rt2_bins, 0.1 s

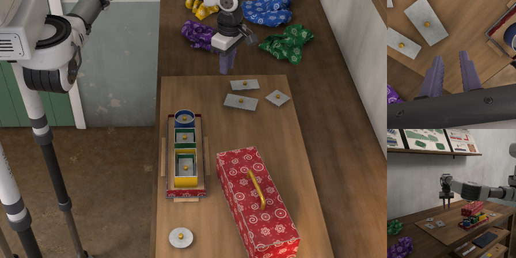R 677 211 173, -1 -1 -100, -59 -81 1, 23. Base. Camera 553 -949 1037, 2 72 -69, 100 -2 0

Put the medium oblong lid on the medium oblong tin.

0 140 146 121 126 128 113 201 128 128 128
